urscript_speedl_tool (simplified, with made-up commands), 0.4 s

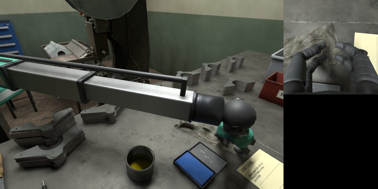R 323 433 394, 41 81 42, 66 5 -75, 21, tips 18 -18 147, 18 18 147, -18 19 146, -18 -19 147. Camera 1220, 0 52 86, 100 1 0

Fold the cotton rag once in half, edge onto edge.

speedl(in_tool([-0.001, -0.014, 0.001, 0.02, 0.00, 0.01]), a=5)
rq_move(245)
set_thumb([0.000, 0.016, 0.000])
set_index([0.000, -0.018, 0.000])
set_middle([0.000, -0.010, 0.000])
set_ring([0.000, 0.014, 0.000])
